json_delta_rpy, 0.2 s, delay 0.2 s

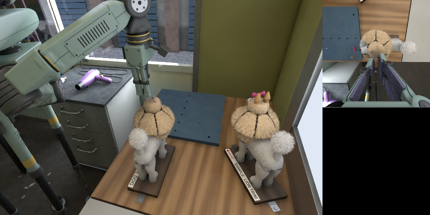R 630 -189 316, 0 1 -100, -38 -92 -1, 14. Base. Camera 664 -747 631, 2 82 -57, 100 -7 -7

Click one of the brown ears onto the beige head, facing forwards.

{"arm": {"position": {"x": 0.0, "y": 0.1, "z": 0.4}, "rotation": {"roll": 0.1, "pitch": -0.4, "yaw": 0.0}, "grip": 0.08}}
